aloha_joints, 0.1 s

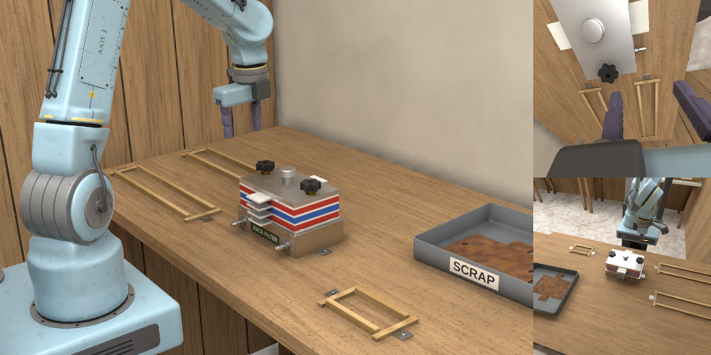R joints -30 19 -18 110 -9 60 80, 488 120 227, 1 0 -100, -100 -3 -1, 56. Torso joints 523. Base. Camera -273 -1059 634, 52 78 -35, 82 -57 -5
[-0.530, 0.330, -0.319, 1.917, -0.159, 1.054, 1.405, 0.78, 0.523, 0.000, 0.000, 0.000]

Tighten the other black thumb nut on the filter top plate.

[-0.504, 0.299, -0.275, 1.927, -0.195, 1.078, 1.217, 0.78, 0.523, 0.000, 0.000, 0.000]
